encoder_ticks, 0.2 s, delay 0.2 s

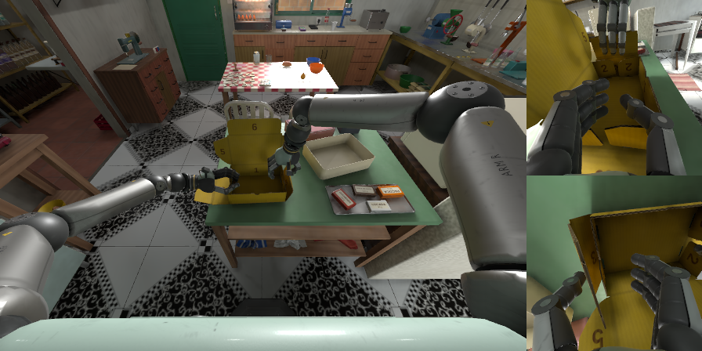R joints 101 20 -115 83 -58 10 63, 627 -73 115, 13 16 -98, -4 99 15, 67, tips 0 -52 144, 23 33 147, 0 33 147, -23 33 147. L joints 53 49 -81 76 -14 47 124, 603 118 85, 19 -96 -19, -96 -14 -23, 16, tips 0 17 145, 23 -16 146, 0 -16 147, -23 -15 146. Torso joints 716. Base. Head 0 49. Camera 132 1 660, 66 0 -75, 0 -100 0
3202,2274,736,2987,1386,2166,2768,67,0,-52,144,23,33,147,0,33,147,-23,33,147,2650,2604,1125,2913,1886,2585,3464,16,0,17,145,23,-16,146,0,-16,147,-23,-15,146,716,0,0,2048,2047,2602

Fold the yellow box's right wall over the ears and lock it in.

3201,2273,736,2984,1387,2167,2767,54,0,-39,145,23,32,147,0,33,147,-23,34,147,2646,2598,1124,2902,1889,2592,3461,17,0,18,145,23,-16,146,0,-16,147,-23,-16,147,716,0,0,2048,2048,2602
